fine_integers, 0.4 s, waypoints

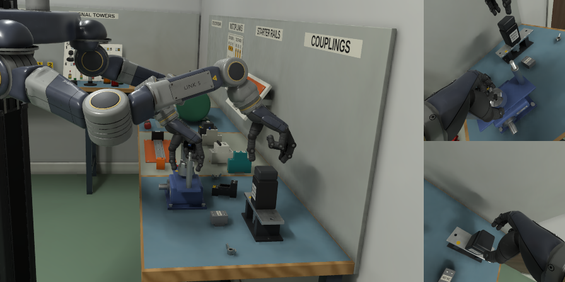R 677 -59 194, 0 0 -100, 94 33 0, 62, tips 15 8 124, 24 85 125, 6 85 125, -10 40 66, -21 39 60. L 444 53 104, 1 -9 -100, -98 -18 1, 34, tips 15 -13 124, 15 -80 125, 6 -43 73, -10 -41 63, -22 -40 57. Base. Camera 730 -1155 529, -17 95 -27, 98 19 5
67735,-5875,19371,18120,25658,-15,6186,1495,827,12438,2380,8510,12541,578,8515,12536,-956,4045,6614,-2128,3922,5954,44411,5333,10359,23609,-19700,1066,3373,1464,-1305,12422,1536,-8026,12524,626,-4330,7271,-996,-4061,6329,-2163,-4013,5660,0,0,0

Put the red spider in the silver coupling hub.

67740,-5898,19364,18116,25650,-1,6217,1510,802,12438,2378,8558,12541,580,8511,12533,-962,4054,6553,-2108,3922,6029,44090,6444,17467,22830,-20734,975,3685,1564,-1105,12422,1536,-8226,12524,627,-4377,7359,-994,-4066,6644,-2081,-3984,5891,-8,-15,2
